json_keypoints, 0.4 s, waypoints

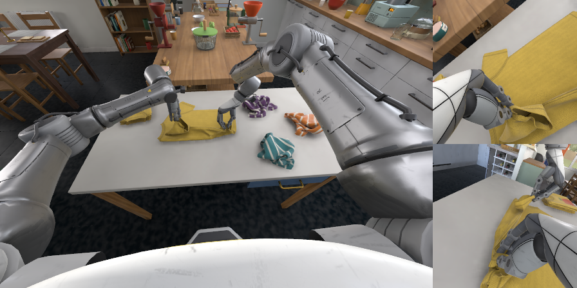R 660 -106 857, -30 0 -95, 1 100 0, 0, tips 18 46 132, 24 62 135, 6 61 135, -11 57 132. L 691 150 899, -36 0 -93, -93 1 36, 0, tips 19 -52 132, 28 -62 137, 6 -52 133, -11 -51 132. Base. Camera 131 -6 1412, 60 -5 -80, -9 -100 0
{"right": {"points": [695.7, -106.0, 972.0, 659.9, -116.3, 857.5, 660.0, -96.3, 857.4], "thumb": [17.9, 45.6, 132.4], "index": [24.3, 61.6, 135.4], "middle": [5.8, 60.5, 134.5], "ring": [-11.2, 56.9, 131.7]}, "left": {"points": [734.3, 149.6, 1010.7, 682.0, 149.6, 902.2, 700.7, 149.5, 895.1], "thumb": [19.0, -52.0, 132.1], "index": [27.9, -62.5, 137.2], "middle": [6.3, -51.8, 132.9], "ring": [-11.0, -51.3, 131.5]}, "base": [0.0, 0.0, 0.000]}

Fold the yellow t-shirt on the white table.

{"right": {"points": [718.6, -110.1, 960.9, 675.8, -120.0, 848.8, 675.9, -100.0, 848.7], "thumb": [18.9, 59.8, 126.8], "index": [22.8, 50.5, 131.1], "middle": [5.8, 56.2, 132.6], "ring": [-11.2, 55.9, 131.7]}, "left": {"points": [775.5, 148.2, 986.3, 715.4, 148.1, 882.0, 733.5, 148.0, 873.5], "thumb": [20.0, -65.0, 126.1], "index": [22.7, -45.5, 130.8], "middle": [6.3, -50.9, 132.3]}, "base": [-0.1, -0.2, 0.000]}
